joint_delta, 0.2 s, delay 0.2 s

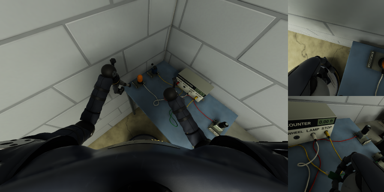R joints 2 12 -26 110 -19 -114 127, 411 -225 97, 28 10 -96, -21 -96 -16, 4, tips 18 33 106, 18 59 108, 6 45 63, -10 43 56, -22 42 51. L joints 19 13 -21 106 24 -111 121, 482 120 166, 10 -67 -73, -1 -74 68, 37, tips 15 -11 113, 15 -83 115, 7 -44 74, -10 -40 66, -21 -39 59. Torso joints 851. Base. Head 0 62. Camera 115 0 743, 47 0 -88, 0 -100 0

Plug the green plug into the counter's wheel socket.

R600447588347522496576496t500504498i501494497m500499501r500499500l501499500 L500500500500500500500499t500500500i500500499m500500500r500500500l500500500 B500500500 E501499
